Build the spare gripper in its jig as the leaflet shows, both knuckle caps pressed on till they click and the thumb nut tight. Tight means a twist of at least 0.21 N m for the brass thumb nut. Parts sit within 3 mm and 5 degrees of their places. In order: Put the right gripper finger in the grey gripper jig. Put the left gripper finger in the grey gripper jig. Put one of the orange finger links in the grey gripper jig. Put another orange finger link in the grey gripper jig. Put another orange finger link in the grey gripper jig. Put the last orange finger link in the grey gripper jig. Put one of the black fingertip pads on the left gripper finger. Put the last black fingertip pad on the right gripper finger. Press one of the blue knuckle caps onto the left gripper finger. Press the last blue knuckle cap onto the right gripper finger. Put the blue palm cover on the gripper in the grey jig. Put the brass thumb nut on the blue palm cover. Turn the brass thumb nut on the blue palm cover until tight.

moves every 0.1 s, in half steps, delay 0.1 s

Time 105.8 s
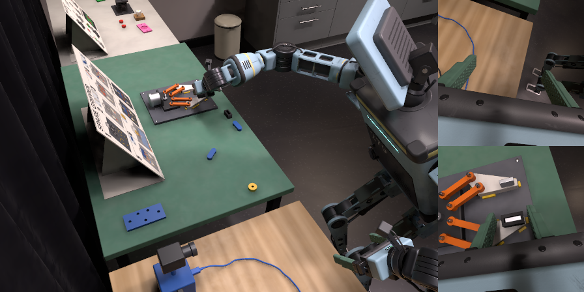C544 R485717557470571564591500542051e569677560 L587693360466571562588500548110e679673309

R522488482500460500500
R528496476500448500500
R531498472500444500500
R533498469501442502500
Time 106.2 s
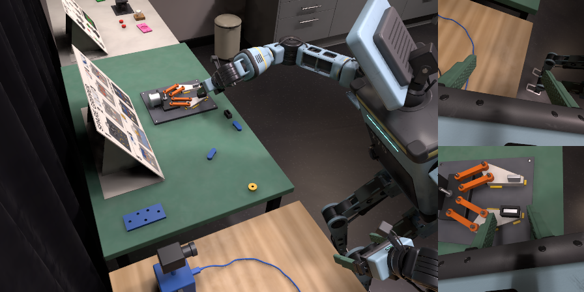C544 R490714553452571552573500568051e576676570 L587693360466571562588500548110e679673309

R535498468501440502500
R535500468498440501500
R537504467498440501500
R537508467500440500500
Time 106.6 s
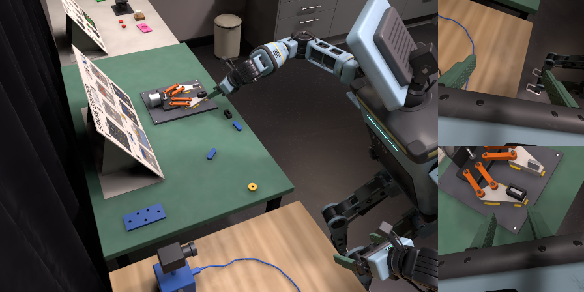C544 R497714546434570526537500593051e590675582 L587693360466571562588500548110e679673309

R538512466500442500500
R538514466498442501500
R540516465498440501500
R541518467498440501500
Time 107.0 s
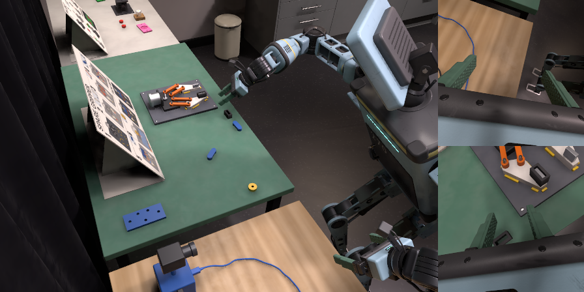C544 R506717538428570495493500600051e604674590 L587693360466571562588500548110e679673309

R540520469498444501500
R532520476498456501500
R520514482498470501500
R510508493500484500500
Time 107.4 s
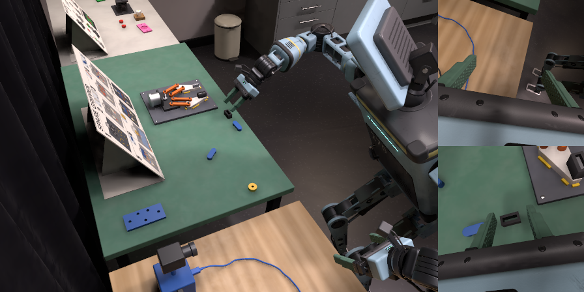C544 R514721532434569469457500590051e613673594 L587693360466571562588500548110e679673309

hold
R500502500
hold
hold
hold
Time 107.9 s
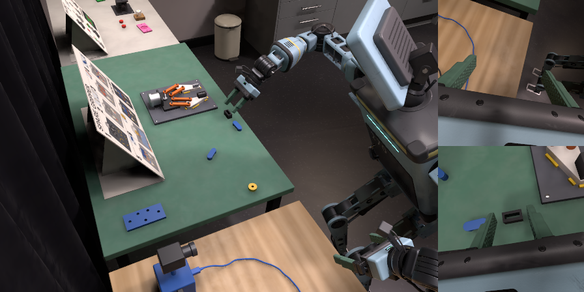C544 R515722532436569466453500589051e614673594 L587693360466571562588500548110e679673309

R502500499
hold
hold
R499504498
R494518497
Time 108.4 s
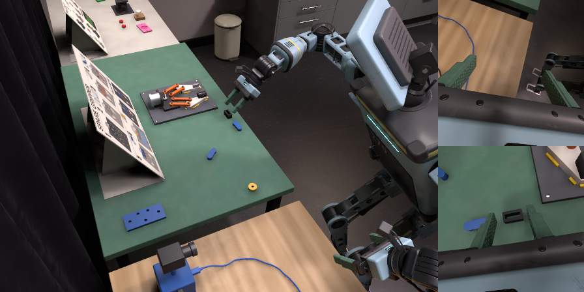C544 R515722531436569466453500589051e614673594 L587693360466571562588500548110e679673309

R488530495501502502500
R487534493
R491528496
R495516498
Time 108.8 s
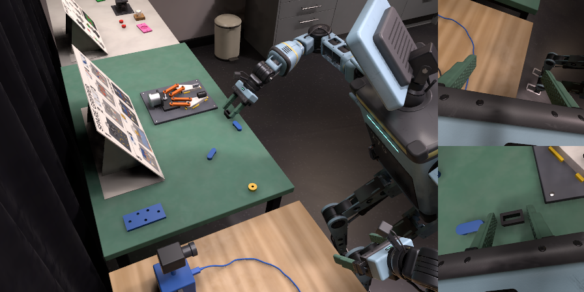C544 R513728530435569467454500589051e611674593 L587693360466571562588500548110e679673309

hold
hold
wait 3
R500498500
hold
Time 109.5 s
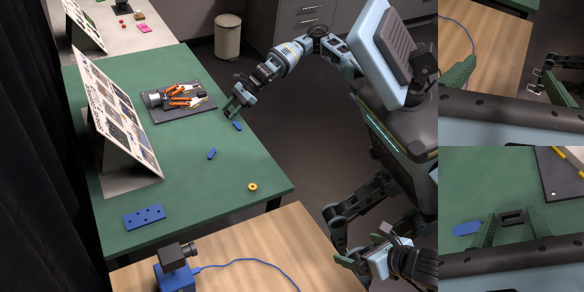C544 R513729530435569467454500589051e610675593 L587693360466571562588500548110e679673309

hold
hold
R500500500500500500460
R500500500500500500460
R500500500500500500460
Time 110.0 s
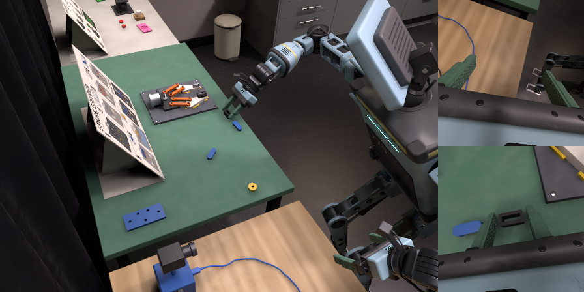C544 R513729530435569467454500589042e610675593 L587693360466571562588500548110e679673309

R500500500500500500462
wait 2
R500492500
R500476500
R492456506500508500500
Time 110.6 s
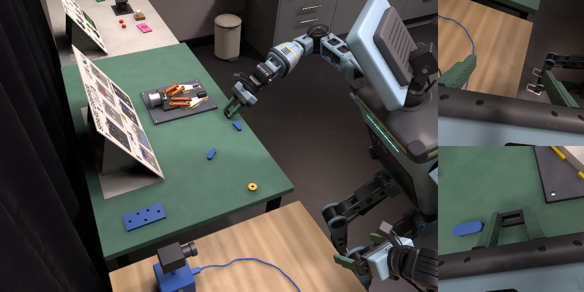C544 R513728530435569467454500589037e610675593 L587693360466571562588500548110e679673309

R476440519500524500500
R458442532500540500500
R442454544500554500500
R436468550500560500500e445500477
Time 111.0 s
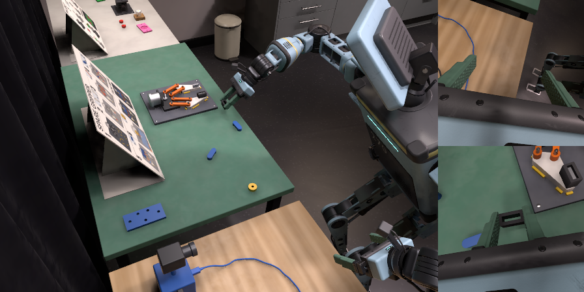C544 R508717534431569478470500595037e608674592 L588693360466571562588500548110e679673309

R435480553500562500500e437496470
R437486552500562500500
R439490551502562499500
R440494553502562499500
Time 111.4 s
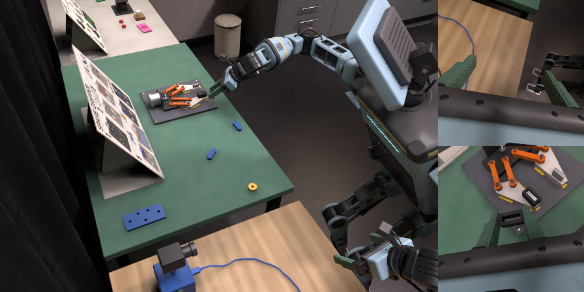C544 R493712545428569510515500599037e596674586 L587693360466571562588500548110e679673309

R442496553501562502500
R446498556501562502500
R451502558502562499500
R467508565502560499500
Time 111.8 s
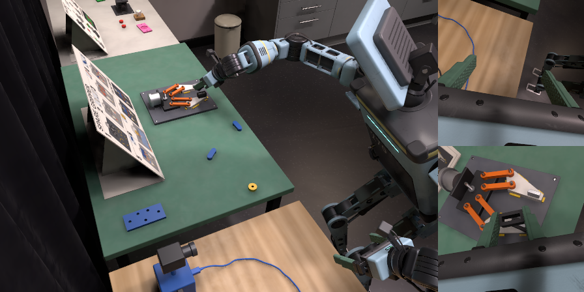C544 R481710557440569541558501582037e580675574 L587693360466571562588500548110e679673309

R487516573502560499500e457498446
R503524569502552499500
R506526549500536500500
R505522527500522500500
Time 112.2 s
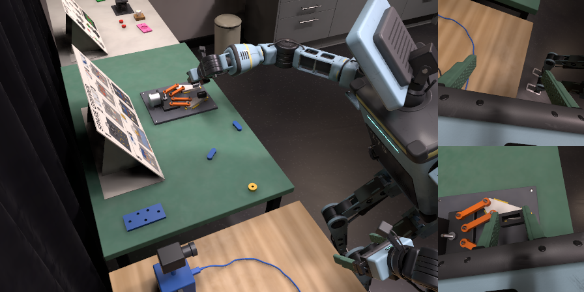C544 R476713571464569563587500550037e570675562 L587693360466571562588500548110e679673309

R503510510
R501504502
hold
hold
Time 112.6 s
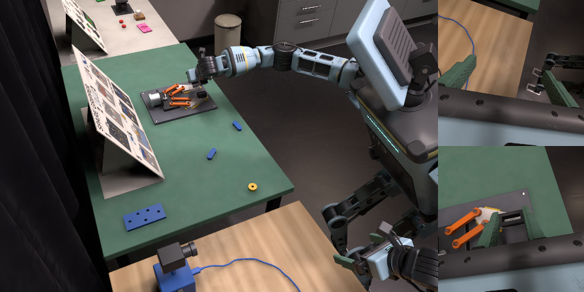C544 R477716575470569566591500541037e568676560 L587693360466571562588500548110e679673309

hold
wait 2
R497500499
hold
hold
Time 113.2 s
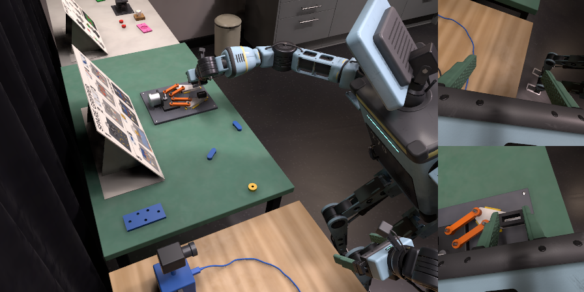C544 R477716575470569566591500541037e568676560 L587693360466571562588500548110e679673309

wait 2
R503504501
R504508503502502499500
R504512503
R500512500
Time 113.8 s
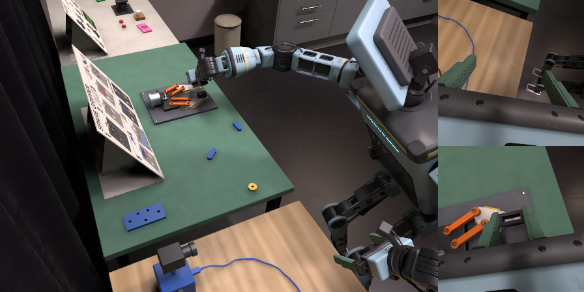C544 R477717575470569566591500541037e568677560 L587693360466571562588500548110e679673309

R500512500
R500510500
R500512500
R500512500
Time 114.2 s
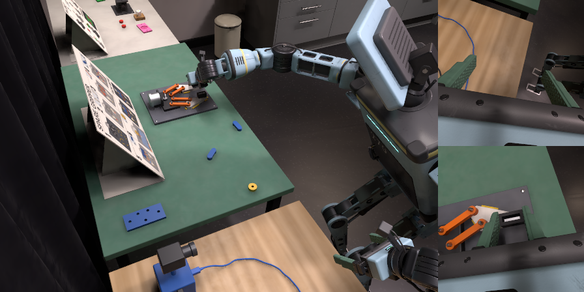C544 R477719575471568567591499541037e568678559 L587693360466571562588500548110e679673309

R500512500
R500510500
R500506500
hold
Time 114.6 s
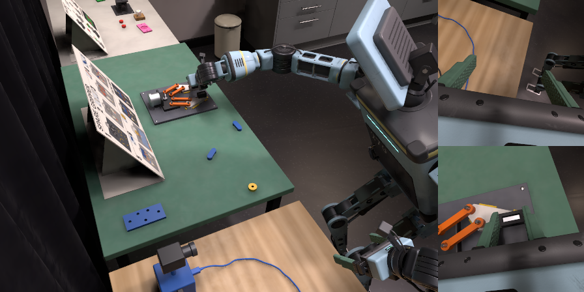C544 R477722575471568567591499541037e568679559 L587693360466571562588500548110e679673309

hold
R500502500500500500532
hold
hold
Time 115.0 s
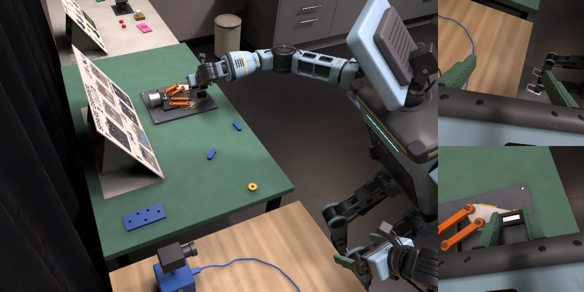C544 R477722575470568567591500541044e568679559 L587693360466571562588500548110e679673309

hold
hold
hold
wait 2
R500488500
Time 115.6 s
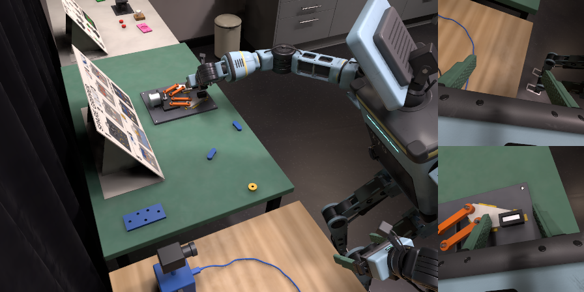C544 R477722575471568567591500541069e568679559 L587693360466571562588500548110e679673309

R500462500
R500450484500490500500
R504464452500470500500
R510480425500454500500
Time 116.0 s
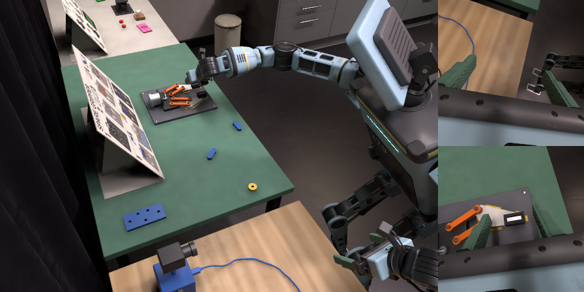C544 R477714572466568565589500546069e569676561 L587693360466571562588500548110e679673309

R516486410497446499500
R525490407497440499500
R542496412499438498500
R556502418500438500500e557494556
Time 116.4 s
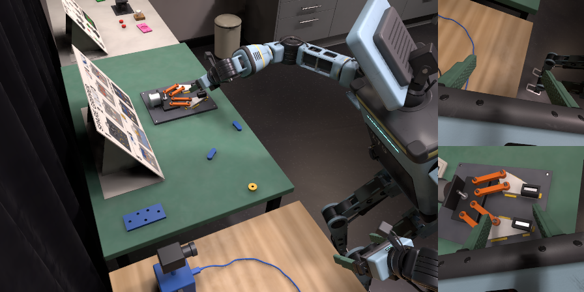C544 R482712553443569545562500578069e577675571 L587693360466571562588500548110e679673309

R565504422497438499500e564492557
R572506427499438498500
R575508428499438498500
R576510430499438498500
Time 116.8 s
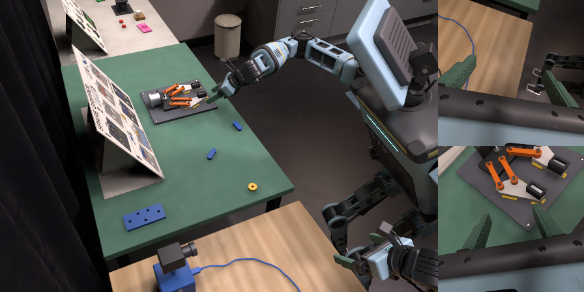C544 R497712536429569515520499598069e589674582 L587693360466571562588500548110e679673309

R577510432499438498500
R581516430499436498500
R581524430499438498500
R572532439499444498500
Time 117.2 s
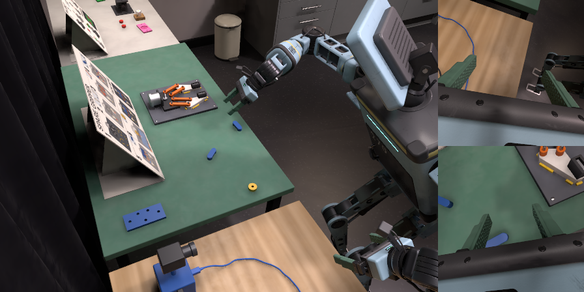C544 R514715522431570482474499597069e602674589 L587693360466571562588500548110e679673309

R551536459499460498500
R529532478499478498500
R510518490500490500500
hold
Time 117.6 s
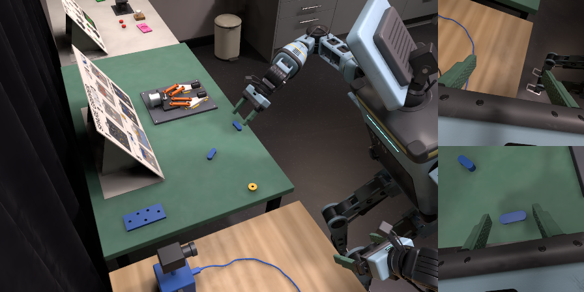C544 R524722514438570466451499587069e608674592 L587693360466571562588500548110e679673309

R500502500
hold
R497508499
R494524497499500498500
R490534494
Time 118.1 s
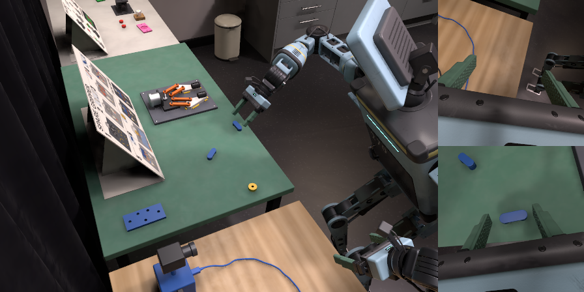C544 R524723514438570465451499587069e608675592 L587693360466571562588500548110e679673309

R488532495
R492522498
R497512499
hold
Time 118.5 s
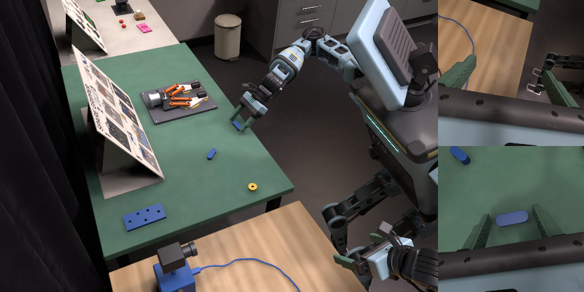C544 R522729512438570465450500587069e605676591 L587693360466571562588500548110e679673309

hold
hold
R500500500500500500460
R500500500498500501460
R500500500498500501460
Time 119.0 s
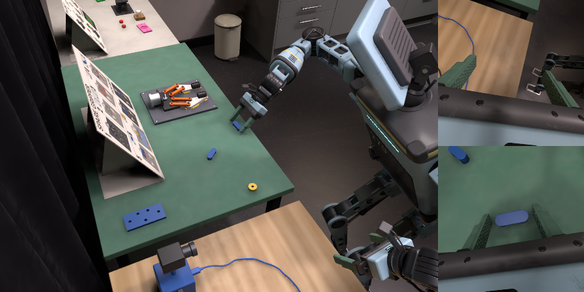C544 R522729512438570465450500587061e605676591 L587693360466571562588500548110e679673309

R500500500500500500460
R500500500502500499490
R500500500500500500490
R500492500500500500490
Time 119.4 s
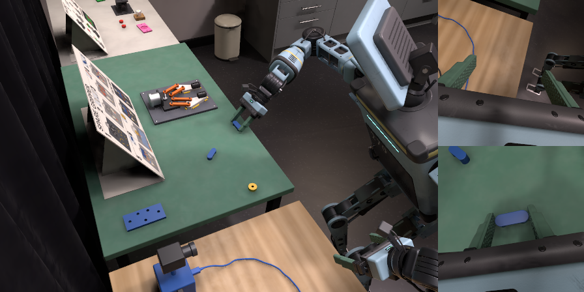C544 R522729512438570465450500587054e605676591 L587693360466571562588500548110e679673309

R500478500
R493458504500502500500
R480438513500508500500
R456434528500518500500
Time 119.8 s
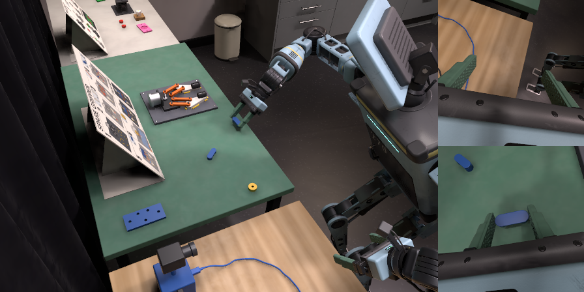C544 R521723513438570466452500588054e605675591 L587693360466571562588500548110e679673309

R430444542500526500500
R408462553500532500500e458494481
R400478560500534500500e453494475
R400488563501534502500e451498472
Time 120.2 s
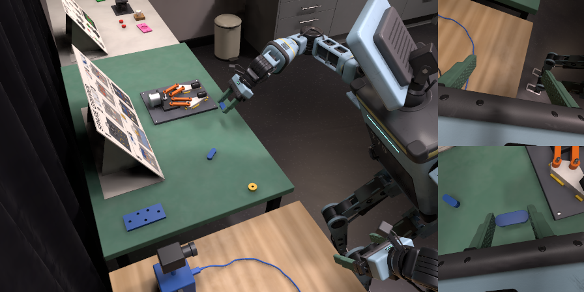C544 R504712523432570479470500595054e600674588 L587693360466571562588500548110e679673309

R401500564501536502500e449502468
R401510564501536502500e446506463
R401516564503536501500e440504455
R414518555503532501500
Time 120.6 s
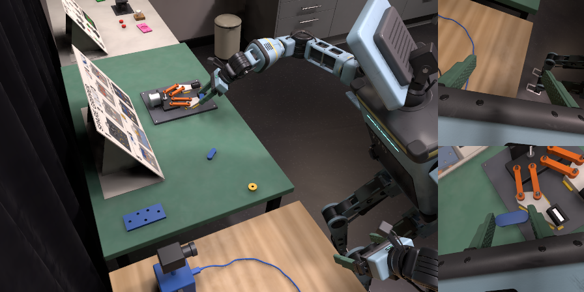C544 R482713537429570497496500600054e589674581 L587693360466571562588500548110e679673309

R439518539501524502500
R467516522501514502500
R487510509
hold
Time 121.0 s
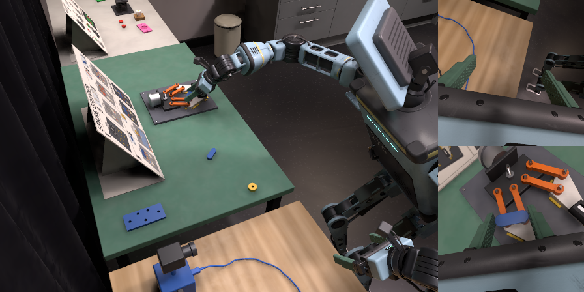C544 R471716544429570508511499599054e580675574 L587693360466571562588500548110e679674309

hold
hold
R500504500
R500510500
R500512500
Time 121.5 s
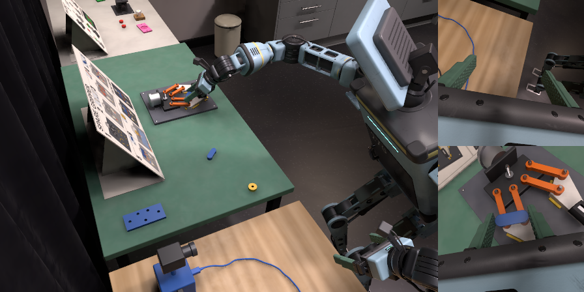C544 R471716544429570508511499599054e580676574 L587693360466571562588500548110e679674309

R500510500
R500510500
R500512500
R500514500
